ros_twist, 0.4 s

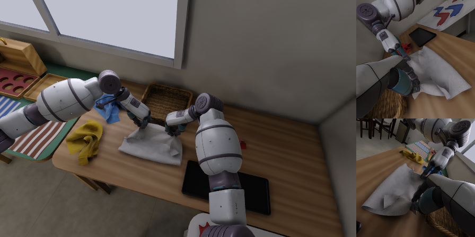R 835 -27 56, 0 0 -100, -23 97 0, 0, tips 23 53 153, 30 71 154, 6 64 155. L 793 141 57, 0 1 -100, -21 98 1, 0, tips 22 -51 154, 30 -69 154, 5 -62 155. Base. Camera 440 -192 777, 54 22 -81, 46 -89 7

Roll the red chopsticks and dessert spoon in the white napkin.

right_twist: {linear: {x: -0.046, y: -0.006, z: 0.054}, angular: {x: 0.01, y: 0.00, z: 0.00}}
right_gripper: {position: 0.000}
right_thumb: {thumb_x: 0.000, thumb_y: 0.000, thumb_z: 0.000}
right_index: {index_x: 0.000, index_y: 0.000, index_z: 0.000}
right_middle: {middle_x: 0.000, middle_y: 0.000, middle_z: 0.000}
left_twist: {linear: {x: -0.044, y: -0.012, z: 0.055}, angular: {x: -0.02, y: 0.00, z: 0.00}}
left_gripper: {position: 0.000}
left_thumb: {thumb_x: 0.000, thumb_y: 0.000, thumb_z: 0.000}
left_index: {index_x: 0.000, index_y: 0.000, index_z: 0.000}
left_middle: {middle_x: 0.000, middle_y: 0.000, middle_z: 0.000}
cmd_vel: {linear: {x: 0.000, y: 0.000}, angular: {z: 0.000}}
